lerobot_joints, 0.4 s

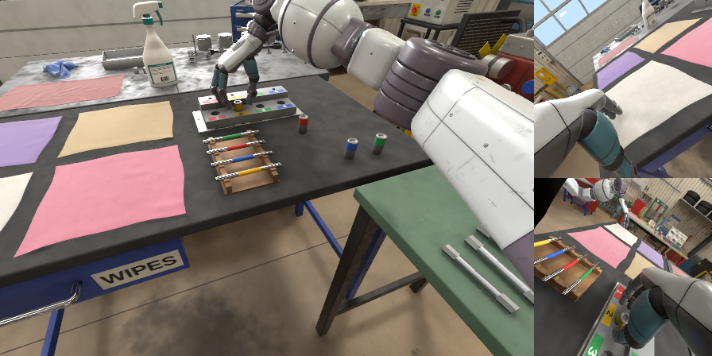R joints 126 23 -76 43 115 -89 -74, 946 -151 926, 0 1 -100, -10 100 1, 44, tips 21 25 153, 30 90 154, 6 90 154. L joints 34 60 32 117 64 -90 9, 598 579 891, 0 0 -100, -100 0 0, 119, tips 21 13 152, 30 -130 154, 6 -130 154. Torso joints 276. Base. Head -17 41. Camera 260 -25 1232, 72 -22 -66, -30 -96 0
{"right_j1.pos": 125.6, "right_j2.pos": 23.4, "right_j3.pos": -75.8, "right_j4.pos": 42.8, "right_j5.pos": 115.4, "right_j6.pos": -89.4, "right_j7.pos": -74.4, "right_grip.pos": 37, "right_thumb_x.pos": 21.4, "right_thumb_y.pos": 25.5, "right_thumb_z.pos": 153.0, "right_index_x.pos": 30.1, "right_index_y.pos": 90.0, "right_index_z.pos": 154.3, "right_middle_x.pos": 6.2, "right_middle_y.pos": 90.0, "right_middle_z.pos": 154.4, "left_j1.pos": 34.3, "left_j2.pos": 59.7, "left_j3.pos": 31.6, "left_j4.pos": 116.5, "left_j5.pos": 64.3, "left_j6.pos": -90.5, "left_j7.pos": 8.6, "left_grip.pos": 100, "left_thumb_x.pos": 21.4, "left_thumb_y.pos": 13.5, "left_thumb_z.pos": 151.9, "left_index_x.pos": 29.9, "left_index_y.pos": -129.6, "left_index_z.pos": 153.6, "left_middle_x.pos": 5.7, "left_middle_y.pos": -130.1, "left_middle_z.pos": 154.5, "t1.pos": 275.9, "forward.pos": 0.0, "left.pos": 0.0, "turn_left.pos": 0.0, "pan.pos": -17.2, "tilt.pos": 41.2}

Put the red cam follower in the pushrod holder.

{"right_j1.pos": 127.0, "right_j2.pos": 26.9, "right_j3.pos": -74.0, "right_j4.pos": 47.5, "right_j5.pos": 115.3, "right_j6.pos": -91.2, "right_j7.pos": -71.1, "right_grip.pos": 37, "right_thumb_x.pos": 21.5, "right_thumb_y.pos": 24.9, "right_thumb_z.pos": 153.1, "right_index_x.pos": 30.1, "right_index_y.pos": 90.0, "right_index_z.pos": 154.3, "right_middle_x.pos": 6.2, "right_middle_y.pos": 89.9, "right_middle_z.pos": 154.4, "left_j1.pos": 34.3, "left_j2.pos": 59.8, "left_j3.pos": 31.5, "left_j4.pos": 116.7, "left_j5.pos": 64.3, "left_j6.pos": -90.5, "left_j7.pos": 8.7, "left_grip.pos": 100, "left_thumb_x.pos": 21.4, "left_thumb_y.pos": 13.5, "left_thumb_z.pos": 151.9, "left_index_x.pos": 29.9, "left_index_y.pos": -129.6, "left_index_z.pos": 153.6, "left_middle_x.pos": 5.7, "left_middle_y.pos": -130.1, "left_middle_z.pos": 154.5, "t1.pos": 275.9, "forward.pos": 0.0, "left.pos": 0.0, "turn_left.pos": 0.0, "pan.pos": -17.2, "tilt.pos": 41.2}
